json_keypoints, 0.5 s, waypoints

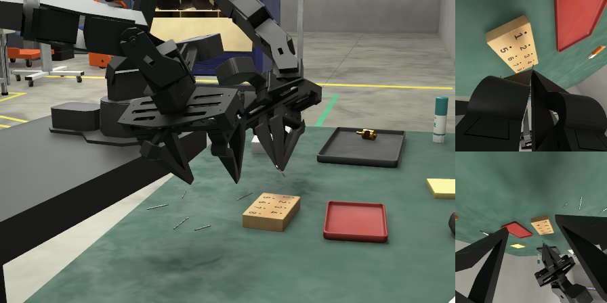R 493 -21 936, 21 48 -85, -98 12 -17, 66. L 509 172 899, 21 -62 -75, 81 -32 49, 1. Camera 820 -691 1162, -40 88 -26, 91 41 -1
{"right": {"points": [467.5, -78.5, 1037.8, 534.7, -26.2, 942.9, 450.6, -15.8, 928.1]}, "left": {"points": [483.2, 246.4, 989.7, 517.3, 168.6, 904.3, 500.4, 175.2, 894.0]}}

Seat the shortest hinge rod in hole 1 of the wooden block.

{"right": {"points": [467.6, -78.5, 1038.0, 534.7, -26.1, 943.1, 450.7, -15.7, 928.3]}, "left": {"points": [489.3, 261.9, 977.9, 530.7, 177.9, 902.2, 511.6, 175.5, 897.0]}}
